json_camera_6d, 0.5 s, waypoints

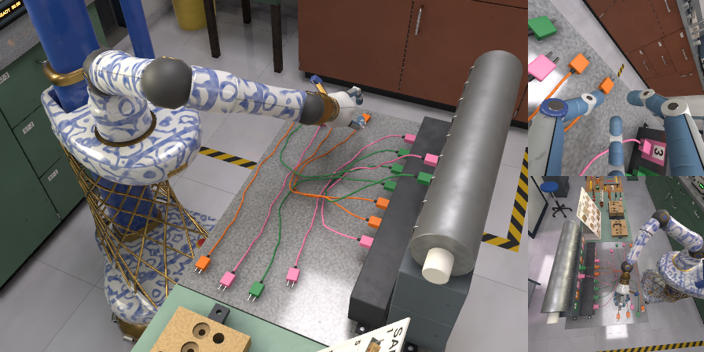R 234 -168 1340, 55 -8 83, 83 -6 -56, 34, tips 0 -25 146, 22 12 146, -21 12 146. Base. Camera 1754, -6 -68 -73
{"arm": {"position": [0.234, -0.168, 1.340], "rotation": [-0.097, -0.995, -0.030, 0.828, -0.064, -0.557], "gripper": 0.034, "thumb": [0.000, -0.025, 0.146], "index": [0.022, 0.012, 0.146], "middle": [-0.021, 0.012, 0.146]}, "base": [0.000, 0.000, 0.000]}

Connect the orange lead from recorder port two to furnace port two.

{"arm": {"position": [0.238, -0.160, 1.361], "rotation": [-0.143, -0.989, -0.028, 0.850, -0.108, -0.516], "gripper": 0.034, "thumb": [0.000, -0.025, 0.147], "index": [0.022, 0.012, 0.146], "middle": [-0.022, 0.012, 0.146]}, "base": [0.000, 0.000, 0.000]}
